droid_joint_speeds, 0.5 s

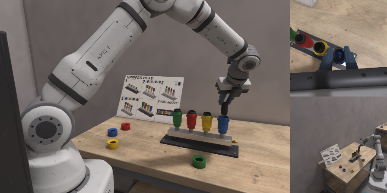R joints 64 37 85 44 54 83, 458 -525 221, 58 8 -81, 14 -99 1, 23. Torso joints 522. Camera -354 -274 432, 97 10 -23, 10 -100 -2

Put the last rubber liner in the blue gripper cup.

[0.00, 0.09, 0.06, 0.08, -0.10, -0.13, 0.81, 0.000]
